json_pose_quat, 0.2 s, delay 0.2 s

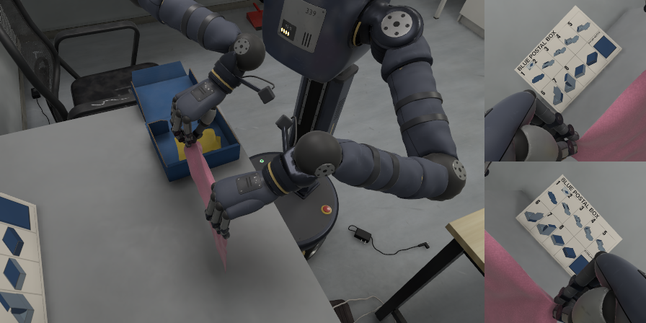R 527 38 1045, 20 -10 -97, 96 -16 22, 0, tips 14 38 125, 19 52 126, 4 51 126, -12 47 121, -28 49 109. L 610 225 1043, 20 -9 -97, -79 58 -22, 0, tips 16 -41 125, 24 -51 126, 4 -49 125, -12 -47 122, -28 -49 109. Base. Camera 861 469 1633, -49 -41 -77, -69 72 6
{"right": {"position": [0.527, 0.038, 1.045], "rotation": [0.102, 0.762, 0.638, 0.047], "gripper": 0.000, "thumb": [0.014, 0.038, 0.125], "index": [0.019, 0.052, 0.126], "middle": [0.004, 0.051, 0.126], "ring": [-0.012, 0.047, 0.121], "little": [-0.028, 0.049, 0.109]}, "left": {"position": [0.610, 0.225, 1.043], "rotation": [0.069, -0.450, 0.886, -0.088], "gripper": 0.000, "thumb": [0.016, -0.041, 0.125], "index": [0.024, -0.051, 0.126], "middle": [0.004, -0.049, 0.125], "ring": [-0.012, -0.047, 0.122], "little": [-0.028, -0.049, 0.109]}, "base": [0.000, 0.000, 0.000]}

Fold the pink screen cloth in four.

{"right": {"position": [0.568, 0.020, 1.045], "rotation": [0.111, 0.761, 0.637, 0.053], "thumb": [0.018, 0.064, 0.115], "index": [0.020, 0.037, 0.120], "middle": [0.005, 0.043, 0.122]}, "left": {"position": [0.651, 0.208, 1.043], "rotation": [0.076, -0.448, 0.886, -0.096], "thumb": [0.017, -0.066, 0.115], "index": [0.020, -0.036, 0.120], "middle": [0.005, -0.043, 0.122]}}
